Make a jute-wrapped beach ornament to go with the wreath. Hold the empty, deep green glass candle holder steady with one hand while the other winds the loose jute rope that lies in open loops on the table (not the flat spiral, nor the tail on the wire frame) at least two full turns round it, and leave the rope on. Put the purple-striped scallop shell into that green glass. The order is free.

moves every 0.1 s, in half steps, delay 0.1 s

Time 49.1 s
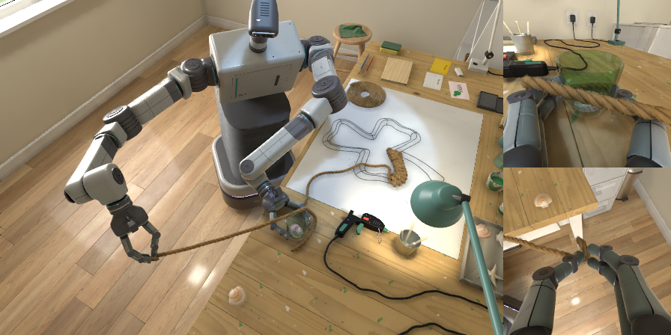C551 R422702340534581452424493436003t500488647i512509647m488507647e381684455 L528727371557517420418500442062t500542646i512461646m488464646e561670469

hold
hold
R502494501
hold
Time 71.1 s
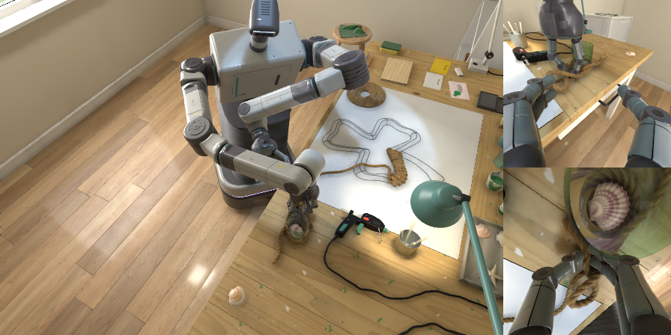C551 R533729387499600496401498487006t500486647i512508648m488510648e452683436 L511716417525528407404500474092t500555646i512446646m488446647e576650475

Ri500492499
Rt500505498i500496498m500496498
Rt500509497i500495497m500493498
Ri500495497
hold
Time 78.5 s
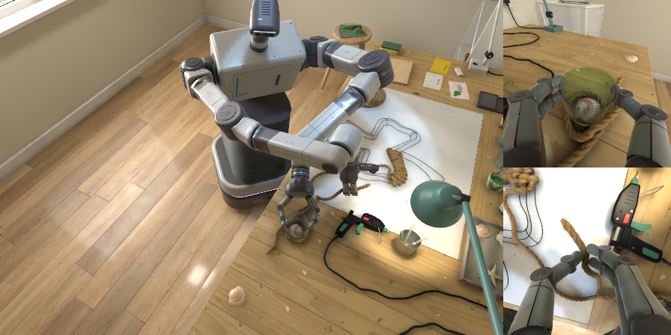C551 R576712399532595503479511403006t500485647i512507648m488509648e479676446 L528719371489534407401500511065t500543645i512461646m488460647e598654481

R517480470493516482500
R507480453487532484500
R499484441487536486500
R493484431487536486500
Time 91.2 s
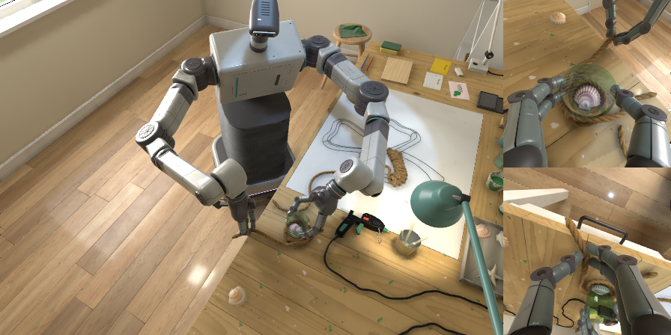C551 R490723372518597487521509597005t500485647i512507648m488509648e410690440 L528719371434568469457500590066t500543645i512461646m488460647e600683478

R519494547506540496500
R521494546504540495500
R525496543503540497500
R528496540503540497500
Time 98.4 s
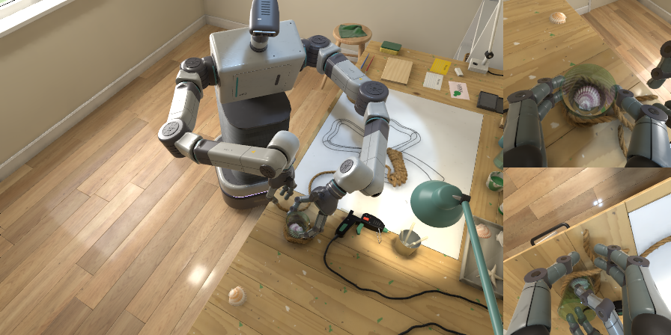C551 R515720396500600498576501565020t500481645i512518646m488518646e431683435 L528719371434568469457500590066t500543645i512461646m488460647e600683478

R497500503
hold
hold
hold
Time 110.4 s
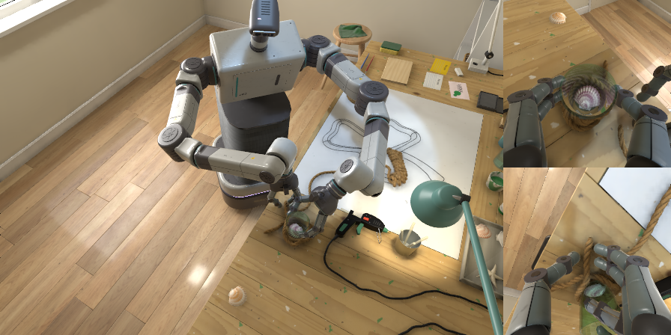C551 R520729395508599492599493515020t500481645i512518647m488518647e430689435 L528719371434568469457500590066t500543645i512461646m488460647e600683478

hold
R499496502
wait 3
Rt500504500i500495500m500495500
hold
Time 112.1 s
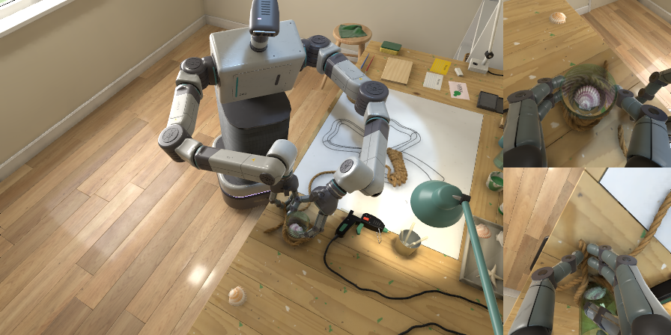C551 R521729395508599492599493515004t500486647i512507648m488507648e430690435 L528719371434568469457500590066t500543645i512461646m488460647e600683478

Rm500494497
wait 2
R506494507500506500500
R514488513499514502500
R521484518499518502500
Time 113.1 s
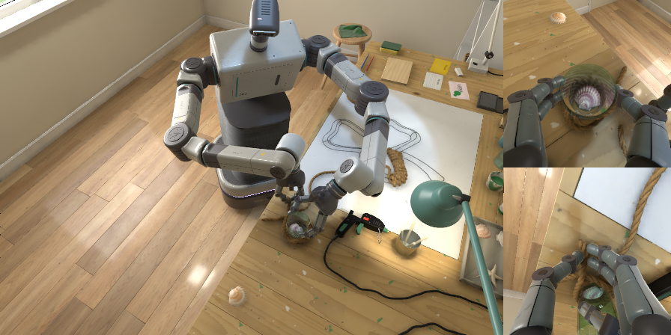C551 R526727399504600491600495497004t500487647i512508648m488508648e437688435 L528719371434568469457500590066t500543645i512461646m488460647e600683478

R522504509501516503500
R518504508501514503500
R515504506499512502500
R508502506499508502500
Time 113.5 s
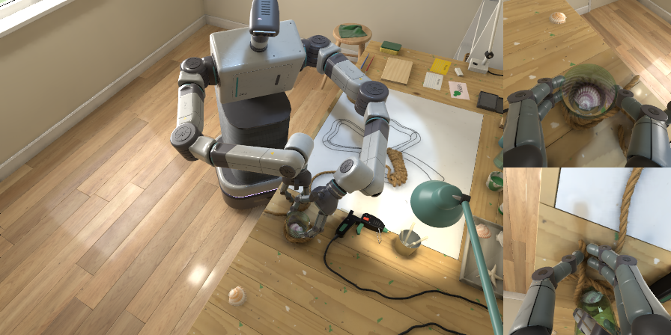C551 R530729401501600492599498487004t500487647i512508648m488508648e442688435 L528719371434568469457500590066t500543645i512461646m488460647e600683478

hold
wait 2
Rt500508496i500494497m500495497
Rt500502498i500501498m500501498
Rt500496498i500508498m500508498
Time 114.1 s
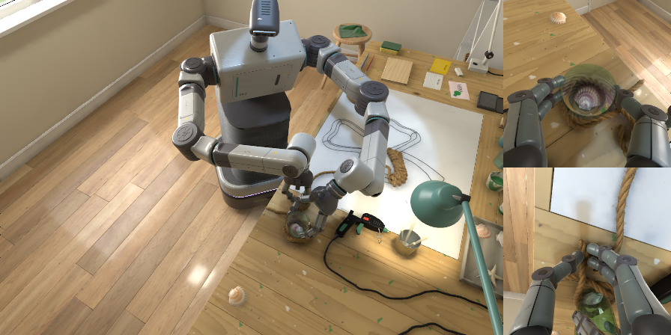C551 R531729401501600491599498485005t500487646i512508648m488508647e442688435 L528719371434568469457500590066t500543645i512461646m488460647e600683478

Rt500494499i500510499m500510499
Rt500494500i500509500m500509500
Ri500505500
Rt500499500m500502500
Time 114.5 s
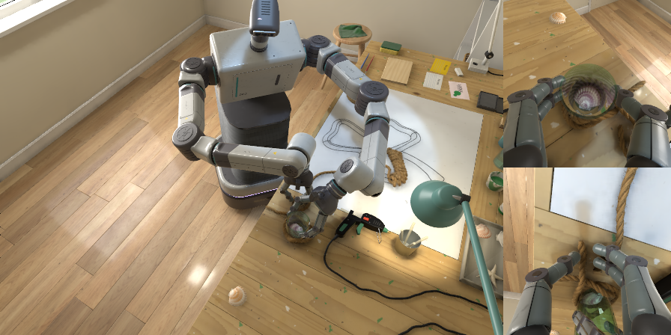C551 R531729401501600492599498485020t500481646i512518647m488518647e442688435 L529719371434568469457500590066t500543645i512461646m488460647e600683478

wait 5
R498490504500496500500
R495476507500490500500
R491464507500482500500
R485464504499478502500
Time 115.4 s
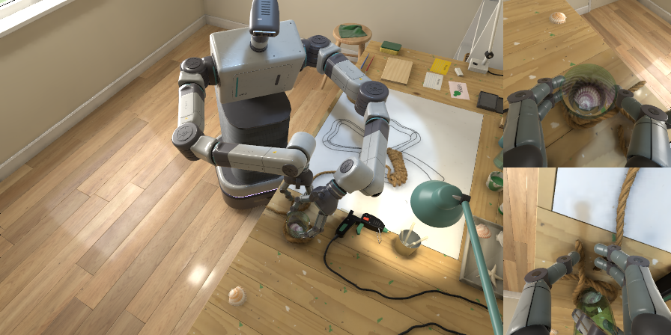C551 R530726401501600492599498490020t500481646i512518646m488518646e441686435 L528719371434568469457500590066t500543645i512461646m488460647e600683478

R480470500501472503500
R481480498501466503500
R482486497504462502500
R480492496504462502500
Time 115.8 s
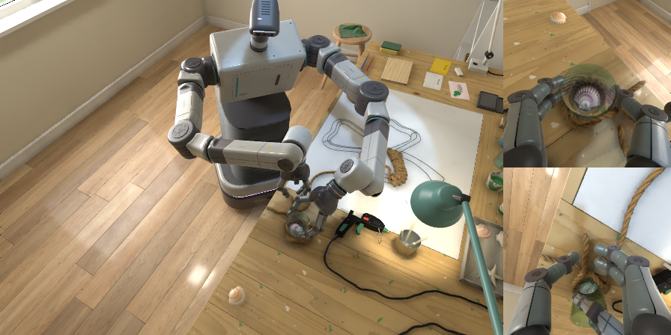C551 R527721401501600492599499511020t500481646i512518646m488518646e438684435 L528719371434568469457500590066t500543645i512461646m488460647e600683478

R477492492504462502500
R477494492501460503500
R477494492501460503500
R476494494502460501500
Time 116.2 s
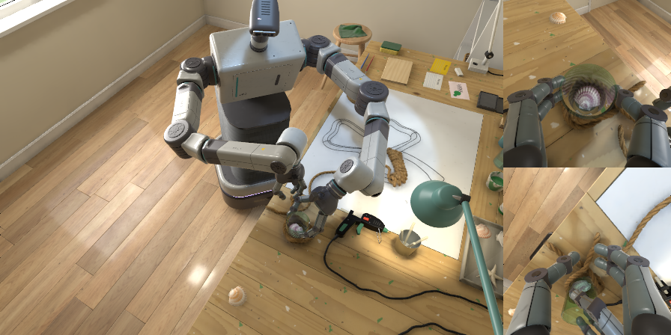C551 R522721399502600495593500538020t500481646i512518646m488518646e435684435 L528719371434568469457500590066t500543645i512461646m488460646e600683478

R477496492504460502500
R478498491503460503500
R478498491501462503500
R480500491502462501500
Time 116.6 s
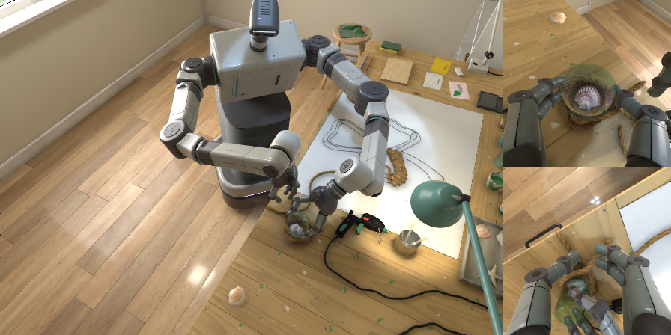C551 R518720397501600497578501562020t500481646i512518646m488518646e432684435 L528719371434568469457500590066t500543645i512461646m488460647e600683478

R480502491502460501500
R481504489503460503500
R481504488503462503500
R483504488502464501500
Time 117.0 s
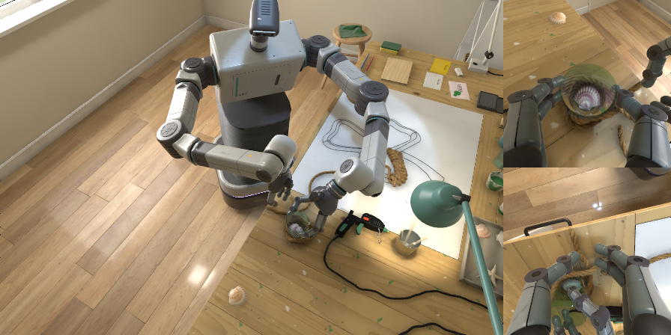C551 R514722395501600499558500582020t500481646i512518646m488518646e430684435 L528719371434568469457500590066t500543645i512461646m488460647e600683478

R486502492502472501500
R489502495500478500500
R494500499499486502500
hold
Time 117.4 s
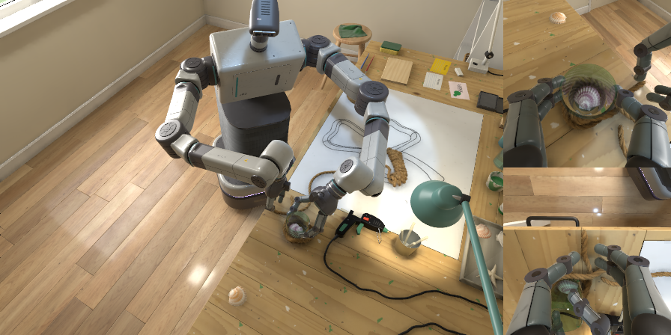C551 R511723393500600500541500591020t500481646i512518646m488518646e429684435 L528719371434568469457500590066t500543645i512461646m488460647e600683478

R499496502
R499496502500500500500
hold
R499502502
R499510502500504500500
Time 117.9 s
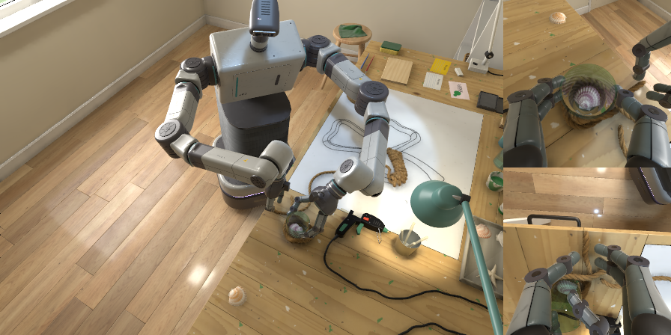C551 R511723393500600500540500592020t500481646i512518646m488518646e429684435 L528719371434568469457500590066t500543645i512461646m488460647e600683478

R497518501500506500500
R497522501500506500500
R497520501500504500500
R499518502500504500500
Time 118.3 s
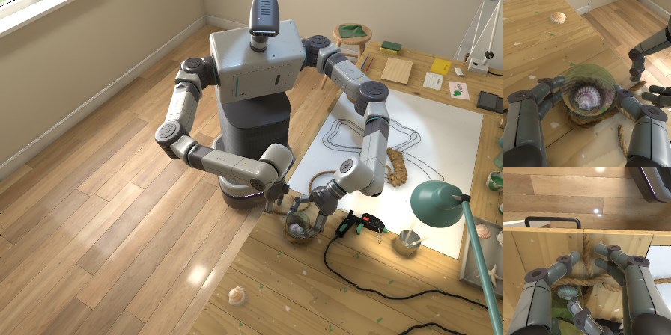C551 R511727392500600501543500590020t500481646i512518646m488518646e428686435 L528719371434568469457500590066t500543645i512461646m488460646e600683478

R499512502
R499506502500502500500
hold
hold
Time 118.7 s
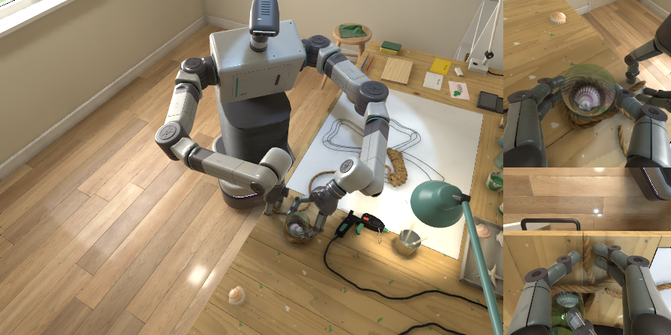C551 R510730392500600501545500589020t500481646i512518646m488518646e428687435 L528719371434568469457500590066t500543645i512461646m488460646e600683478

hold
Rt500505500i500495500m500496500
hold
Rt500505500m500496500
Rt500505500i500495500m500495500
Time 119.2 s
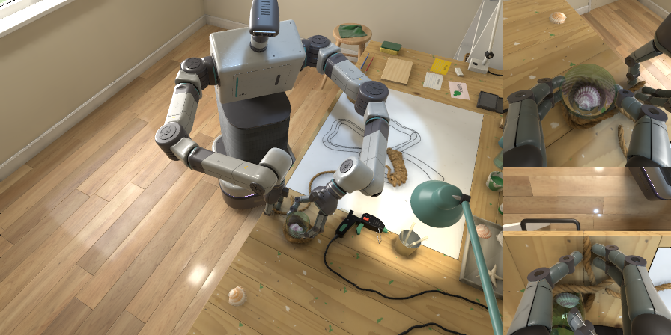C551 R510730392500600501545500589012t500485645i512514646m488515646e428687435 L528719371434568469457500590066t500543645i512461646m488460647e600683478

Rt500505500i500495500
Rt500505500i500495500m500495500
Rt500505500i500495500m500495500
Rt500506500i500494500m500495500
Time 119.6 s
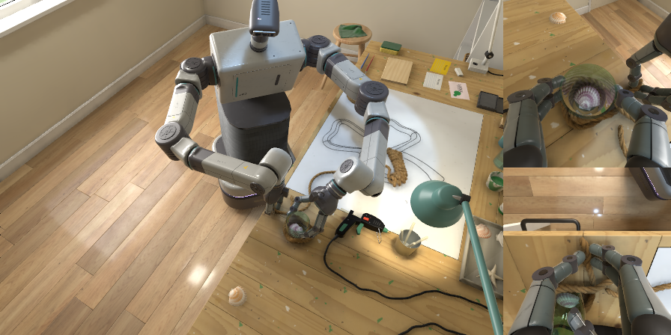C551 R510730392500600501545500589005t500489646i512511647m488511647e428687435 L528719371434568469457500590066t500543645i512461646m488460647e600683478

Rt500502499i500493499m500494499
Ri500492499m500493499
Ri500496498m500492499
Rm500492499
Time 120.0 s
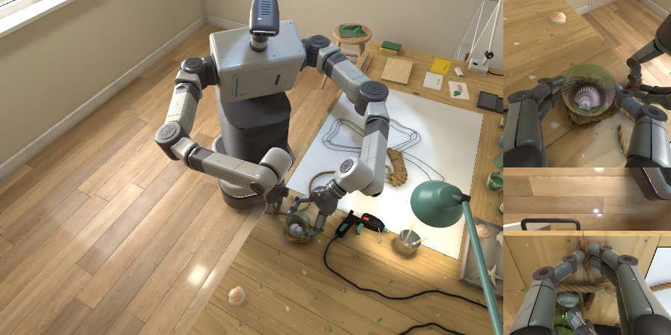C551 R510729392500600501545500589004t500487647i512508648m488509648e428687435 L528719371434568469457500590066t500543645i512461646m488460647e600683478

Rm500492499
Rt500507497i500495498m500495497
Rt500509497i500494498m500494497
hold
Ri500494498
Rm500494497
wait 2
R497498497498494499500
R496496489499486497500
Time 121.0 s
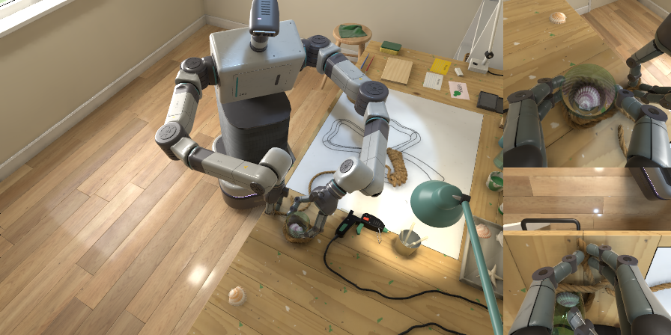C551 R510729392500600500544500590003t500487647i512507647m488508648e428687435 L528719371434568469457500590066t500543645i512461646m488460646e600683478

R495494481497478497500
R494494473497472497500
R495492467495468496500
R495492465495468496500
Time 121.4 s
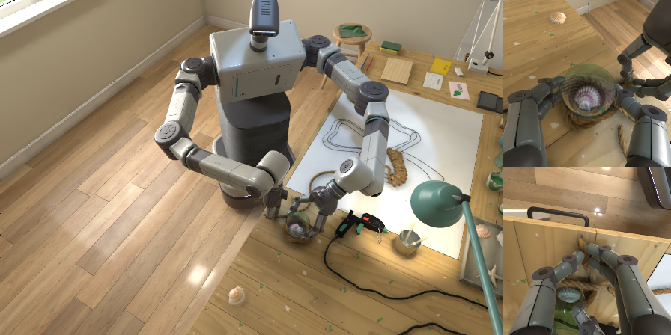C551 R509729386502600499526500597003t500487647i512507647m488508648e428686435 L528719371434568469457500590066t500543645i512461646m488460646e600683478

R497490466495466496500
R496492468496464494500
R498494475494464493500
R499496482495464491500
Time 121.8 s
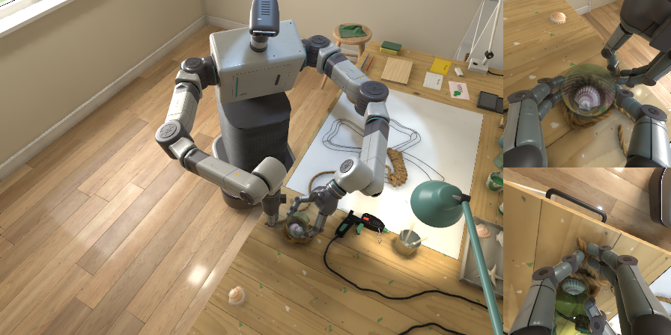C551 R509728379507600497502503600003t500487647i512507647m488508648e429685435 L528719371434568469457500590066t500543645i512461646m488460647e600683478

R501496487495462491500
R502496486493462491500
R503496484493464491500
R503496484495464491500
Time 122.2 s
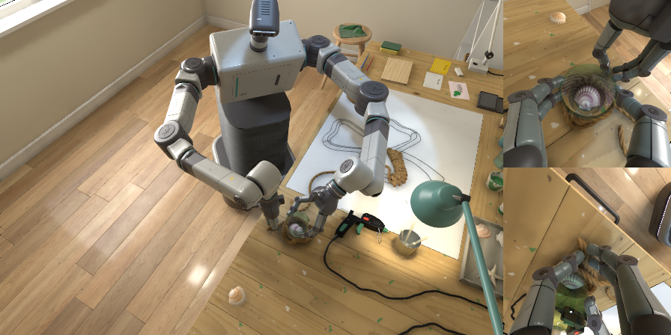C551 R509728376514599496476507597003t500487647i512507647m488508648e427686435 L528719371434568469457500590066t500543645i512461646m488460647e600683478

R506498485495462491500
R508498486495464491500
R506498487495468491500
R505498489497472492500
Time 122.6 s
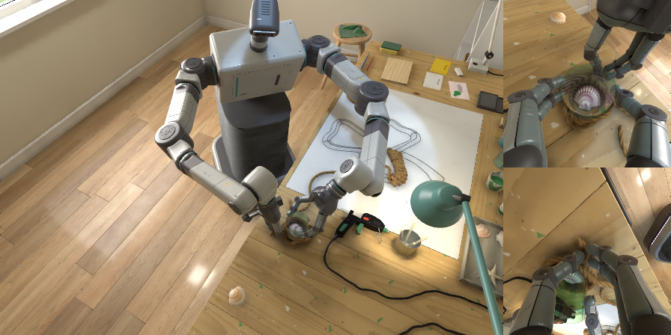C551 R511728372521598497453512587003t500487647i512507647m488508648e428687435 L528719371434568469457500590066t500543645i512461646m488460647e600683478

R506496492498478495500
R505496493498484495500
R503496499499490497500
hold
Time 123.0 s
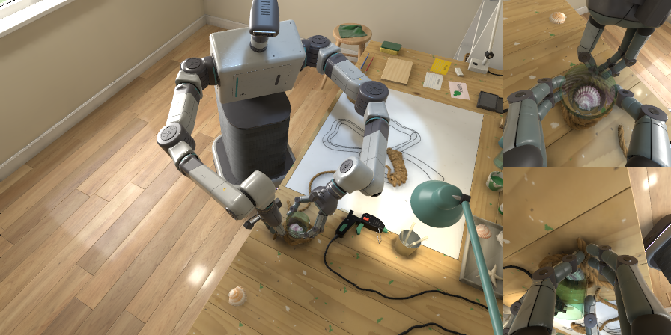C551 R512728371524597499443515581003t500487647i512507647m488508648e430687435 L528719371434568469457500590066t500543645i512461646m488460646e600683478

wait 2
Rt500506497i500496498m500495498
Rt500501498i500502499m500501498
Rt500496499i500509500m500507499
Rt500494499i500511500m500509499
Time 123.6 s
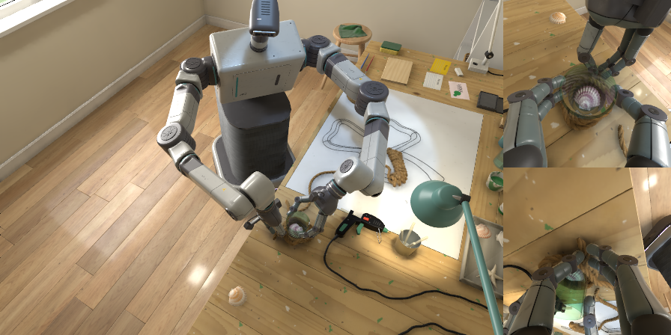C551 R512728371524597500443515581005t500487646i512508647m488509647e430687435 L528719371434568469457500590066t500543645i512461646m488460646e600683478

Rt500493500i500510500m500509500
Rt500496500i500505500m500505500
hold
hold
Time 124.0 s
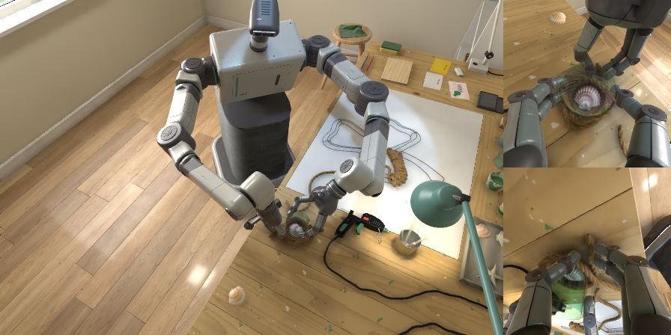C551 R512728371524597500443515581020t500481646i512518647m488518647e430687435 L528719371434568469457500590066t500543645i512461646m488460646e600683478

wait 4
R497488503
R492474503501502498500
R487462505
R481460509
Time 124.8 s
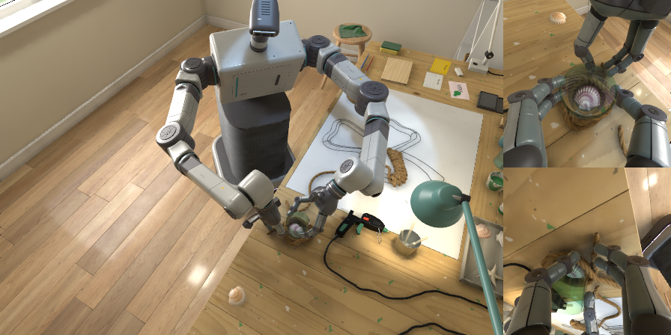C551 R510724371525597500443515581020t500481646i512518647m488518647e429686435 L528719371434568469457500590066t500543645i512461646m488460646e600683478

R477462512497496497500
R477466514490490493500
R471466518483484493500
R464466524477478492500
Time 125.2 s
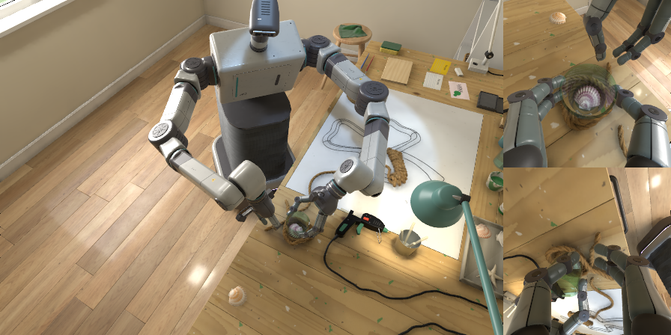C551 R506718373528596495439522576020t500481646i512518647m488518647e420685436 L528719371434568469457500590066t500543645i512461646m488460646e600683478

R458464527475476492500
R454464530475476492500
R454464530475476492500
R454464530475474492500
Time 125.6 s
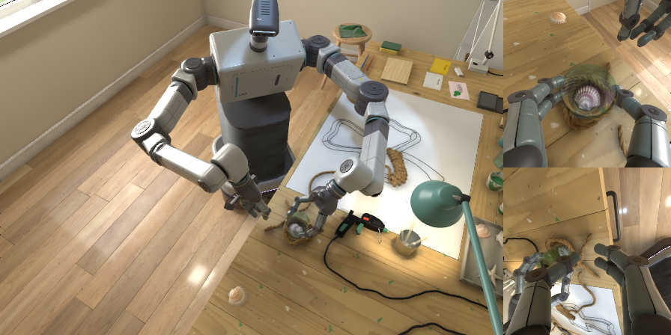C551 R497711378536592483429538560020t500481646i512518647m488518647e404686441 L528719371434568469457500590066t500543645i512461646m488460646e600683478

R454466530475474492500
R453466532475474492500
R457466529475476492500
R460468526477478492500
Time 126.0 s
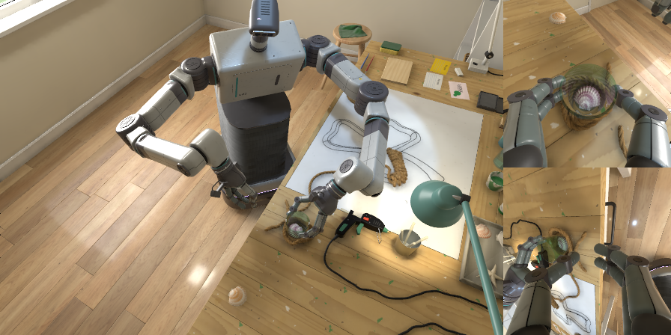C551 R488704384545586474423551538020t500481646i512518647m488518647e389687449 L528719371434568469457500590066t500543645i512461646m488460646e600683478

R468474523483482495500
R478482517487486494500
R489486510493492497500
R495492507
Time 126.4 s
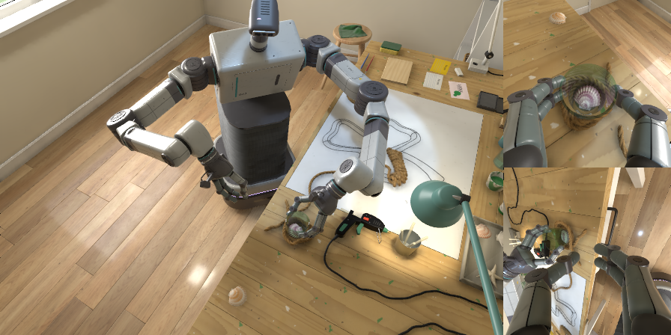C551 R482701387551581471422558525020t500481646i512518647m488518647e382688455 L528719371434568469457500590066t500543645i512461646m488460647e600683478

hold
R501496503500500500500
hold
Lt500491499i500506499m500506499
R501498503 Lt500501500i500501500m500501500
Li500499500m500499500
Lt500501500i500499500m500499500
Lt500501500i500498500m500498500
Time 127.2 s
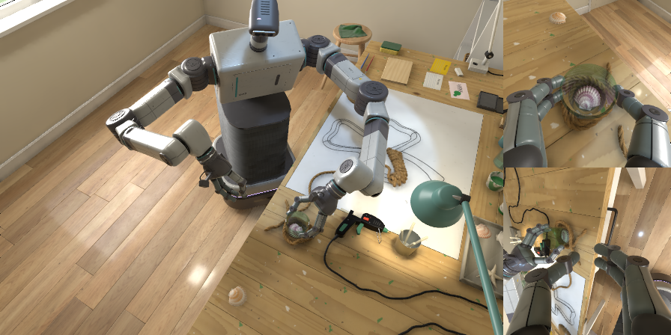C551 R482700387551581471422558525020t500481646i512518647m488518647e382688455 L528719371434568469457500590070t500546645i512459646m488458646e600683478

Lt500502500i500497500m500497500
Lt500509500i500490500m500491500
Lt500512500i500486500m500487500
Lt500508500
hold
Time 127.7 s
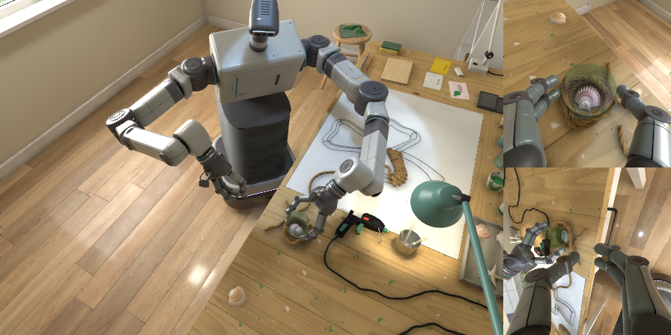C551 R482700387551581471422558525020t500481646i512518647m488518647e382688455 L528719371434568469457500590092t500556646i512447647m488447647e600683478

hold
hold
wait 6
L508490506
L517478512
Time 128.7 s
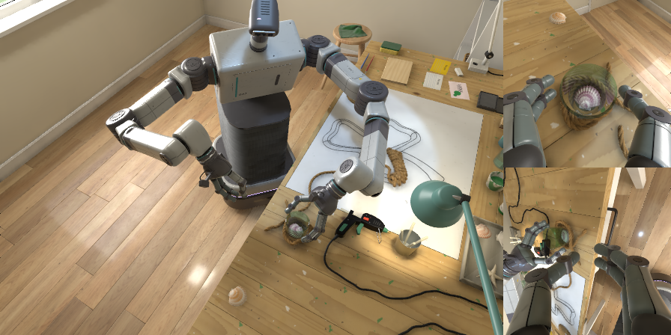C551 R482700387551581471422558525020t500481646i512518647m488518647e382688455 L529718371434568469457500590094t500556646i512445647m488445647e601683478

L526464516
L529456519
L533454521500498500500
L530456526500496500500e526478516
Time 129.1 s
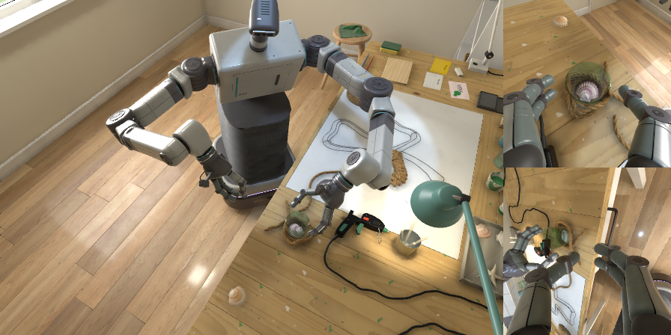C551 R482700387551581471422558525020t500481646i512518647m488518647e382688455 L534711374434568468457500590094t500556646i512445647m488445647e606680481

L532450536500490500500
L534442547500482500500
L537434555500474500500
L534434558500474500500
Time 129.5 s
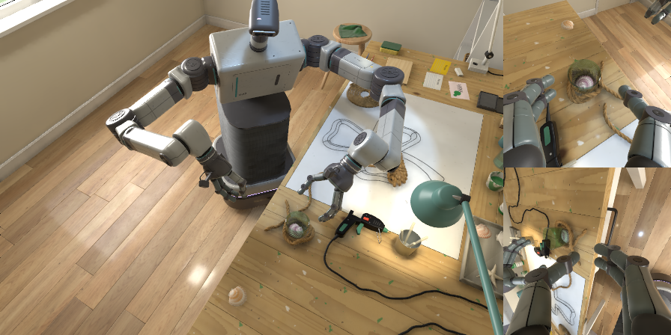C551 R482700387551581471422558525020t500481646i512518647m488518647e382688455 L541700382438568461446500584094t500556646i512445647m488445647e617672490

L530440552502476501500
L520458539502484501500
L511474524500490500500
L506488511500496500500
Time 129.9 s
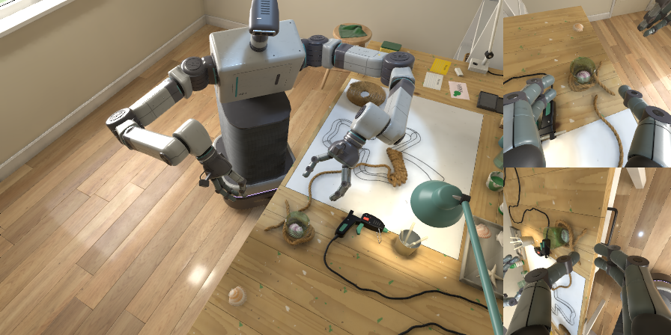C551 R482700387551581471422558525020t500481646i512518647m488518647e382688455 L546691390444568453436500577094t500556646i512445647m488445647e625666499

hold
hold
hold
hold
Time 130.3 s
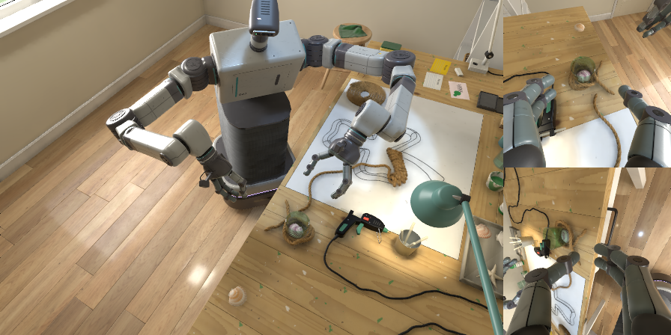C551 R482700387551581471422557525020t500481646i512518647m488518647e382688455 L546691390444568453435500576094t500556646i512445647m488445647e625666499

hold
hold
hold
hold
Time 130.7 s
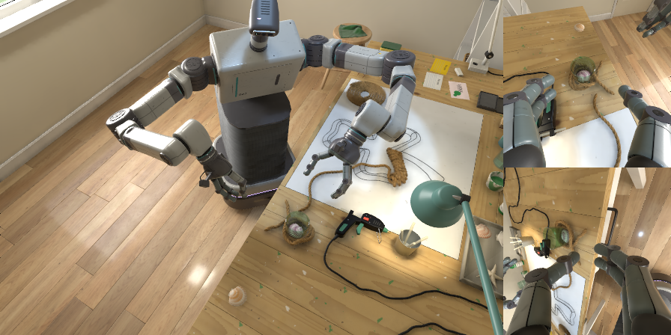C551 R482700387551581471422558525020t500481646i512518647m488518647e382688455 L546691390444568453435500576094t500556646i512445647m488445647e625666499

hold
hold
hold
hold
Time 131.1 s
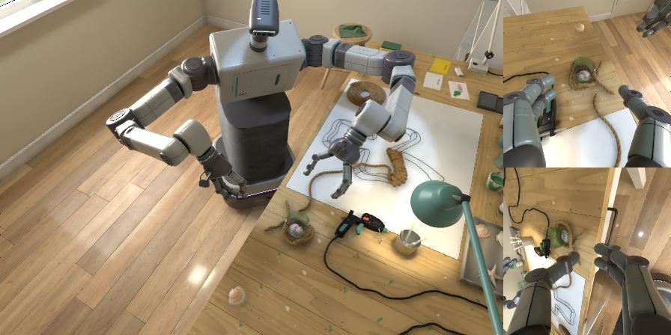C551 R482700387551581471422557525020t500481646i512518647m488518647e382688455 L546691390444568453435500576094t500556646i512445647m488445647e625666499

done
